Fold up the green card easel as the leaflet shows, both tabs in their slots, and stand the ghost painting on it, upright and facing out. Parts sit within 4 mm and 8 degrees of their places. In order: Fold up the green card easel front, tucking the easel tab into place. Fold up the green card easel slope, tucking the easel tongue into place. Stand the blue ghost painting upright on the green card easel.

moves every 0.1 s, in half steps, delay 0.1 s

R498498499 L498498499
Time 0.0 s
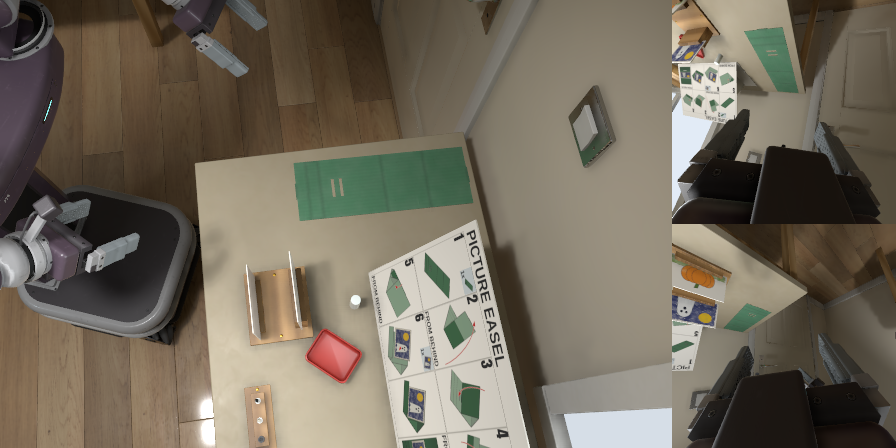C571 R420722325547570554418511556094e367619307 L472713401568569476525509596094e390619413

B501503496
B503511487
R501500503 B505522475
L502502508 B508533463
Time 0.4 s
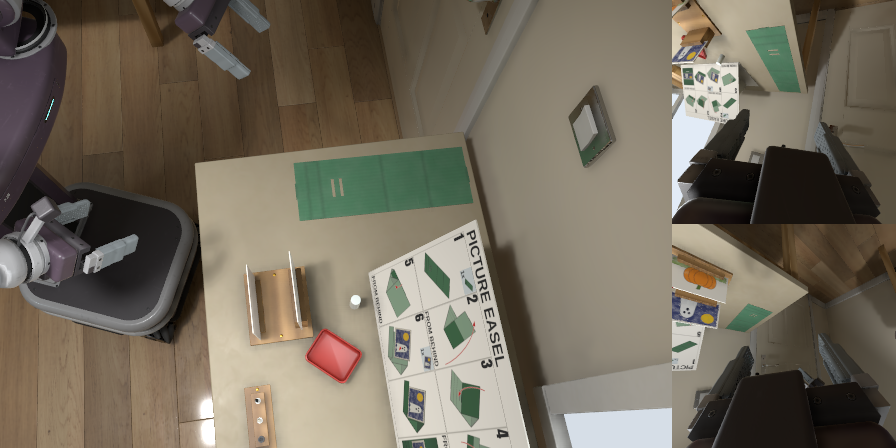C571 R419722324548569553420511559094e367619309 L474713400568569474528509596094e392619414

B511543452
B514550442
B516556435
B517560431
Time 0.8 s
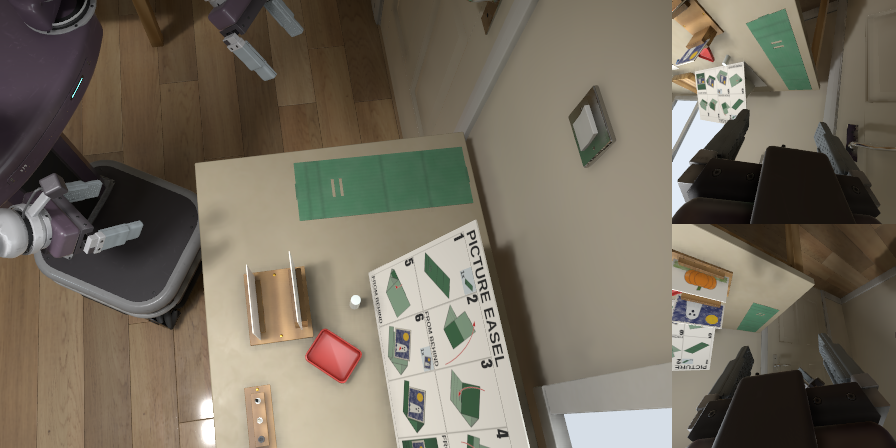C571 R422721332556570545430511571094e368619322 L488713398563569463542509590094e407619423

B518562429
B518561429
B517559431
B515556435
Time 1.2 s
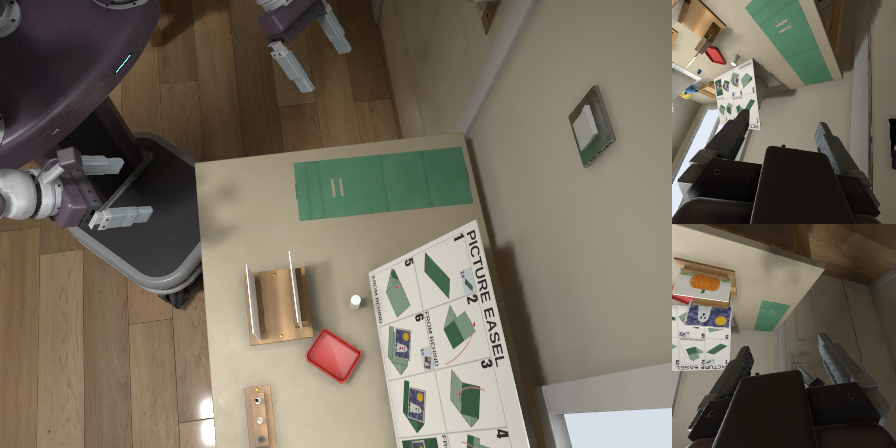C571 R427721340564570532447511584094e372619342 L506713390553569451561509579094e432619432

B514550442
B512542452
B508532463
B505522474
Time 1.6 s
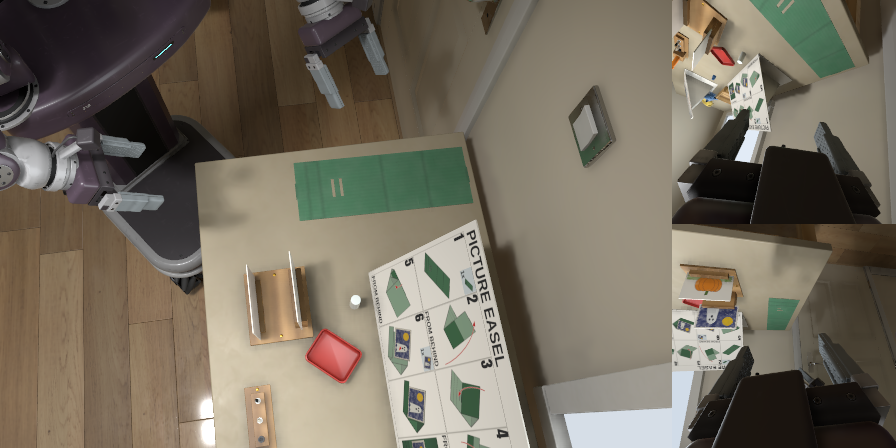C571 R433722345569570520463511592094e379619359 L519714381543569442574510567094e456619435

B503512486
hold
hold
R497498501
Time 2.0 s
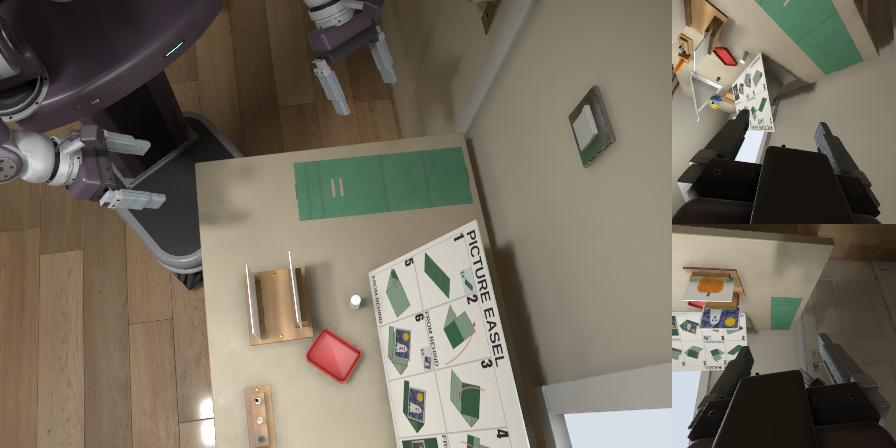C571 R433722346569570518465511593094e380619361 L520713379542569441576509565094e459619435

hold
hold
R501500503 L501500503
R499510502e500510500 L499510502e500510500
